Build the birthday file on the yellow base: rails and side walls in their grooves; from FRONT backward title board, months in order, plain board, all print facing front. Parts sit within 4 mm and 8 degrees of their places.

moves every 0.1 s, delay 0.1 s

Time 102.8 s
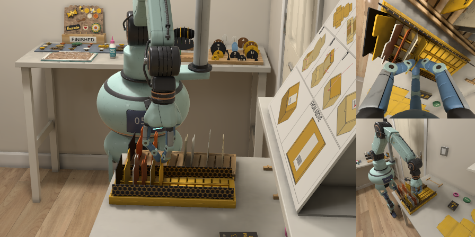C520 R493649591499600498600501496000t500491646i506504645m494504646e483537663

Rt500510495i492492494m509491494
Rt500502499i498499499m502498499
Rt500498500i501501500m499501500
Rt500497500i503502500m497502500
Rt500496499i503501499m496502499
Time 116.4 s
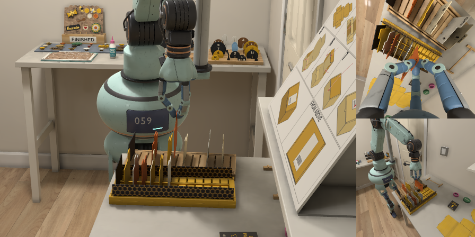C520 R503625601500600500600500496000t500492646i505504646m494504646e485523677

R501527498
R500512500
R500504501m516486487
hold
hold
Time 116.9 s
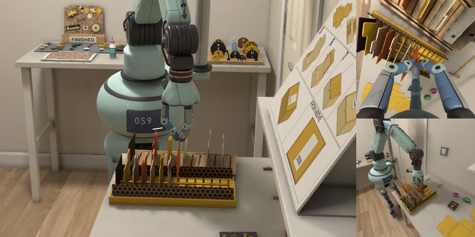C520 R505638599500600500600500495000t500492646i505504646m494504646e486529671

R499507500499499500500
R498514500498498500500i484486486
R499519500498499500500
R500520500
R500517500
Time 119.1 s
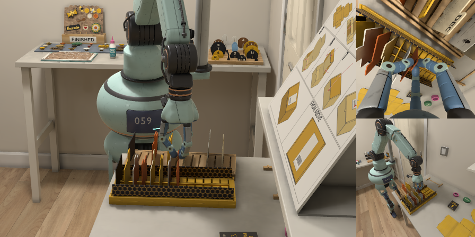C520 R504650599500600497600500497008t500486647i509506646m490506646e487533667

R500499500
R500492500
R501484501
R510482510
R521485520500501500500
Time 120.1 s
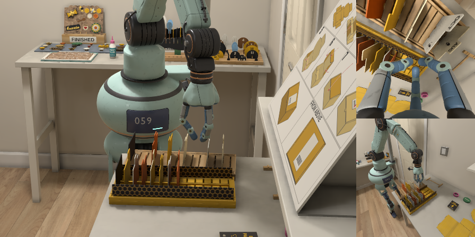C520 R520642614500600498600500494013t500485647i513508646m488508646e493524678

R534500531502502500500
R526501523
R516503514
R507503507
R502502502
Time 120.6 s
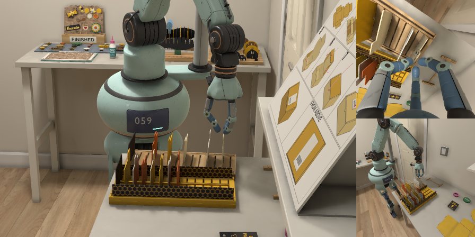C520 R535643628500600499600500491014t500485647i513508646m488508646e499522683

R500500500500501499500
R500500500
R500500500500500500500
hold
hold
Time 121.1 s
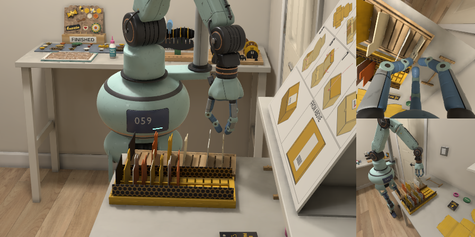C520 R535643629501600499600499491014t500485647i513508646m488508646e499522684

R500506500
R500512500500499500500
R500514500
R500511499
R500507500
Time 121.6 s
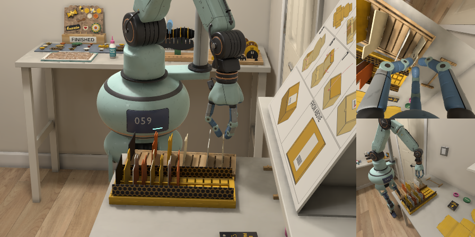C520 R536647629500600500600500492014t500485647i513508646m488508646e500524682

R500503500
hold
hold
Rt500505500i497498500m503498500
hold
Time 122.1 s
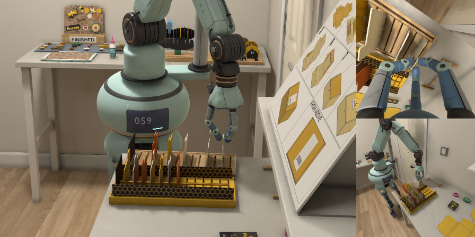C520 R536649629500600500600500492013t500485647i513508646m488508646e501525681

Rt500505500i496497500m503498500
Rt500505500i496497500m504498500
Rt500501500i496497500m504497500
Ri495497500m499500500
R500500500t500499499i495496499
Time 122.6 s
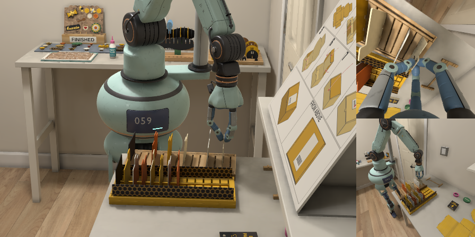C520 R536649629500600499600500492004t500489648i508505647m492505647e501524681

Rt500508496i494496496m507496496
Rt500514493i487492490m515491491
Rt500519490i481488485m521488486
R500499500i481488485m518488487
R500492500
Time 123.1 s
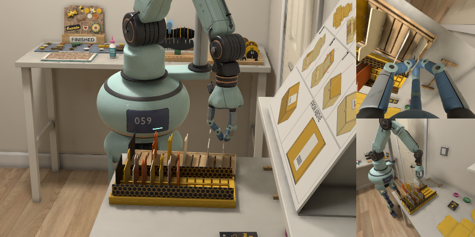C520 R536649629500600499600500492000t500492646i505505646m494505645e501524681

R500481500
R497468497i483488486
R494457491
R486460480
R478468469501499500500
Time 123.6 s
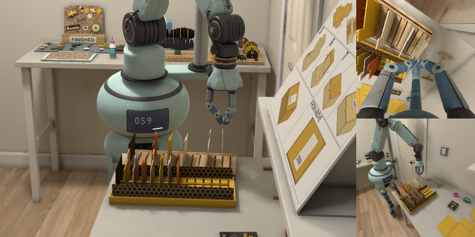C520 R534633626501600499600499492000t500492646i505505646m494505645e497519686

R473482460500498500500i483488487m518489487
R469493455500498501500
R468499454500498501500
R469502454
R472511459499499500500
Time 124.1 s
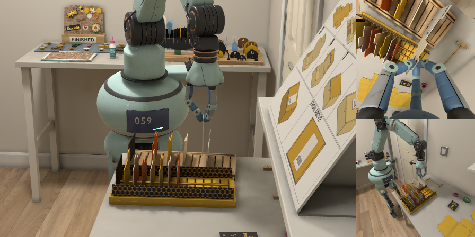C520 R518627603500600500600500495000t500492646i505505646m494505645e491524678

R476522465499499500500
R484526477499499500500
R493524490
R499513498
R500505501
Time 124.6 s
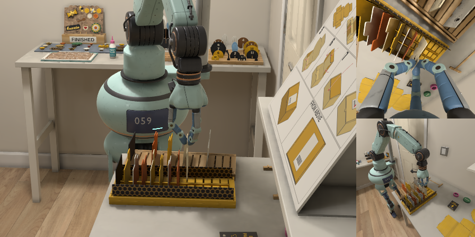C520 R510638590501600500600499496000t500492646i505505646m494505645e489535666

hold
hold
R500506500499500501500
R500514500498501501500
R500519500
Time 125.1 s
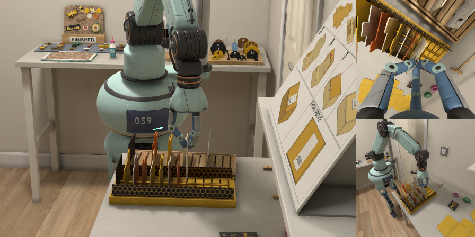C520 R510640590500600498600500496000t500492646i505505646m494505645e489536666

R500520500
R500516500
R500511500
R500508500
R500507500
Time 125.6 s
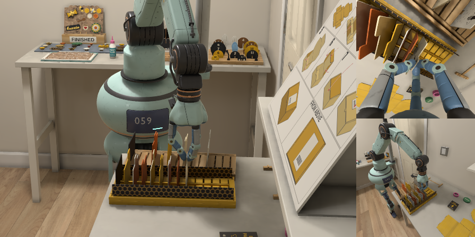C520 R510649590500600498600500495000t500492646i505505646m494505645e490539663

Ri483489488m518488487
R500501500
R500501500
hold
Rt500512493i487491491m514491491
Rt500504498i495497497m505497497
Rt500499500i501501500m499500500
Rt500497500i503502500m497501500
Rt500495500i504502500m496502500
Rt500495500i505502500m496501500
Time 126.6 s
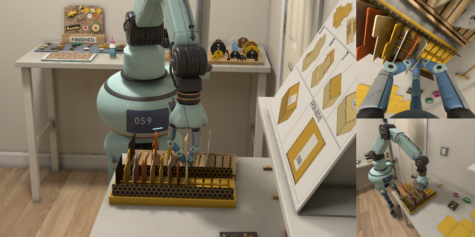C520 R510650590500600498600500495004t500489647i508506646m492506646e490540663

Rt500496500m496501501
Ri503500500
R500498500m498501501
R500491500
R499483503
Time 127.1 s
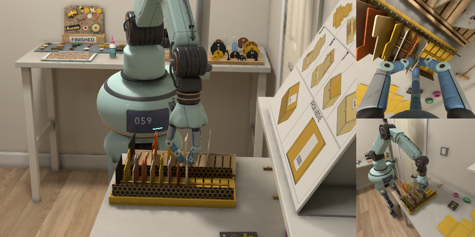C520 R510648590500600498600500495013t500485646i512507646m488507646e490539663

R495482517500501501500i501500500m499500500
R490487534501501502500
R486493545501502502500
R484497550501502502500
R484499550502502502500
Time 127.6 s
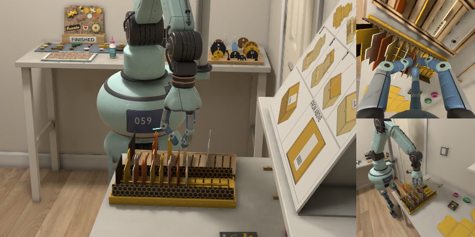C520 R503642608497600498600503493014t500485646i513507646m487508647e487525675

R486500546502502502500
R489502535
R493504522501501501500
R497503510
hold
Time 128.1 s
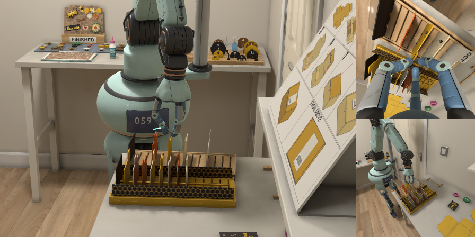C520 R498643624495600499599505491014t500485646i513507646m487508647e484518683

hold
R500506499
R499513499501500501500
R499514499
R500511500
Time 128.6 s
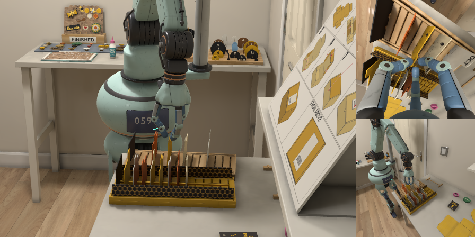C520 R498647624494600501599506491014t500485646i513507646m487508647e485519681

R500507501
hold
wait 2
Rt500505500i496498500m504498500
hold
Rt500505500i496498500m504497500
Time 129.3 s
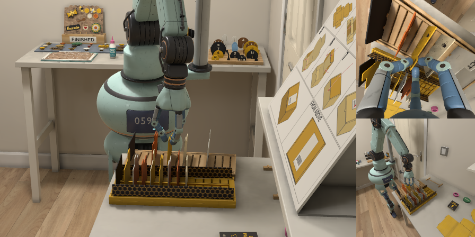C520 R498649624494600501599506491013t500486647i513507646m487507647e486521679

Rt500505500i496498500m504497500
Rt500500499i496498500m505497500
Rt500499500i500499500m505497500
Rt500504498i496497498m504497497
Rt500512495i489493493m511493492
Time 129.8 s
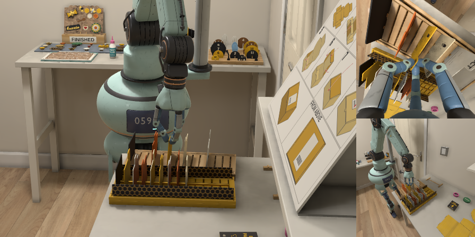C520 R498649624494600501599506491004t500488647i508505647m493504648e486521679

Rt500517491i482490487m517490486
Rt500517491i481489486m519488486
R500495500
R501487500m517489487
R501475499m517488487
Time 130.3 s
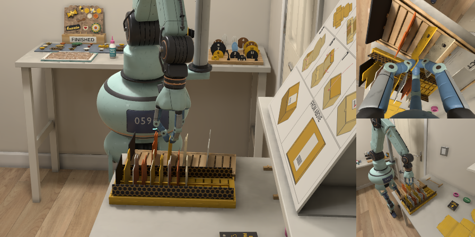C520 R498648624494600501599506491000t500492646i506504646m495504646e485521680

R502463499
R505456494500499499500
R508455485
R511462473
R515475461500499499500
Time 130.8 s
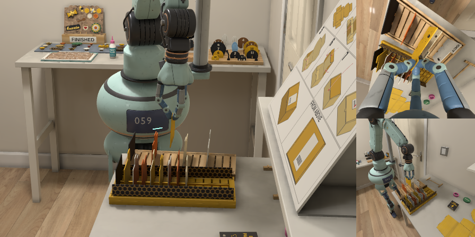C520 R501627619495600500600505492000t500492646i506504646m495504646e484515688

R517487453500498498500
R517496450500498498500
R517503449500499498500
R517509451499499498500
R514518457499499498500t500516490
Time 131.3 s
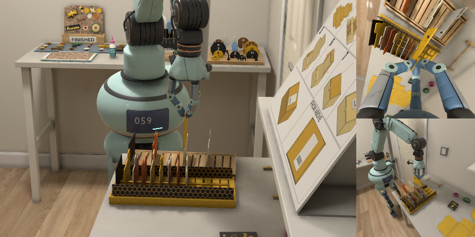C520 R510622594498600501600502494000t500492646i505504645m495504646e489531670

R511531467499499498500
R507536478
R503529490t500516491
R500518498
hold
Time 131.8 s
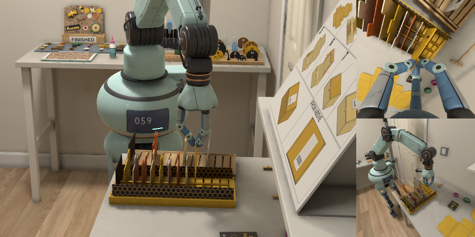C520 R515636582500600501600501495000t500492646i505504645m495504646e492544660

R500502500
hold
hold
R500500500502499500500
R499500500504499500500
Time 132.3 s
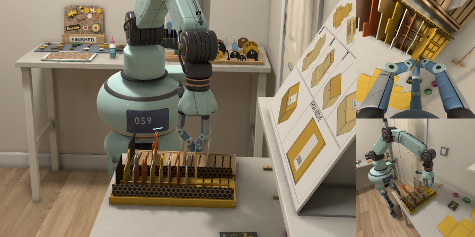C520 R515638582500600500600500495000t500492646i505504645m495504646e492545660

R499500500505499500500
R500500500505499501500
hold
R500500500501500500500
hold
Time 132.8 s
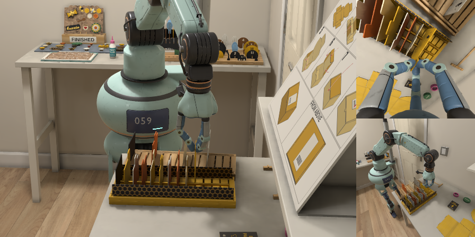C520 R515638582499600507600502497000t500492646i505504645m495504646e492549657

R500500500
R501501500
R500507499
R499514499500501500500
R499519499
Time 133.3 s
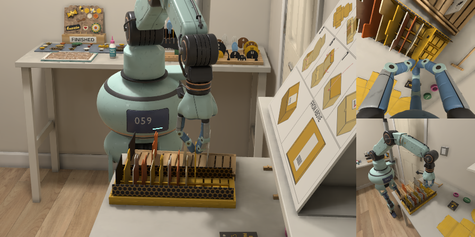C520 R515640581499600507600501497000t500492646i505504645m495504646e492550657

R500520500
R501516500
R501511500
R500508500
R500507500
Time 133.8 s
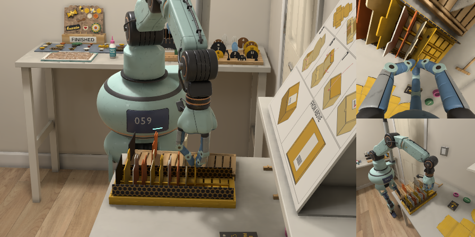C520 R515649581499600507600501496000t500492646i505504645m495504646e493554655

R500504500
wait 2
Rt500508496i491494494m509494494
Rt500499500i499500500m501500500
Rt500498500i502501500m498501500
Rt500496500i503502500m496502500
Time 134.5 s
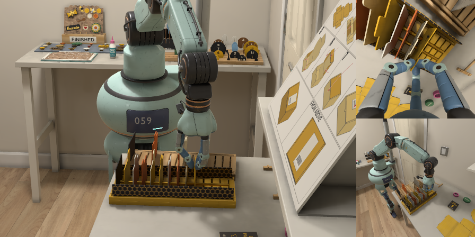C520 R515649581499600507600501496001t500490647i506505646m494505646e493555655

Rt500496499i503502499
hold
Rt500498500i503501500m497501500
Ri503501501m497501500
R500495500m497501501
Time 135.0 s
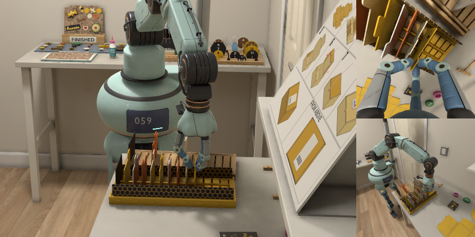C520 R515650581499600507600501496011t500485646i511507645m489507646e493555655

R500486499i502500501
R502482508
R506484524m499500500
R510490540499501501500
R512495549498502502500
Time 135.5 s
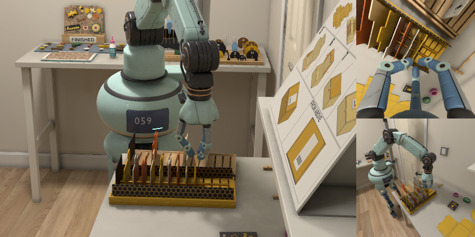C520 R517643591499600506600502495013t500485646i512507646m487507647e493542662

R512499552498501502500
R512500553499501501500
R512500552499501501500
R512500552499501502500
R512500552499502502500
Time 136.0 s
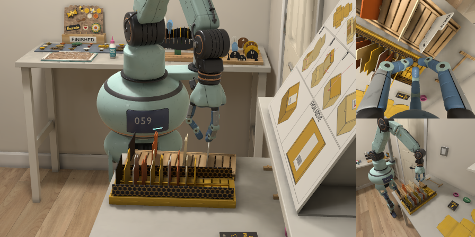C520 R523642619496600502600504493013t500485646i512507646m487507647e495524678

R512499551499502501500
R510500543499501501500
R507503528
R504504515
hold
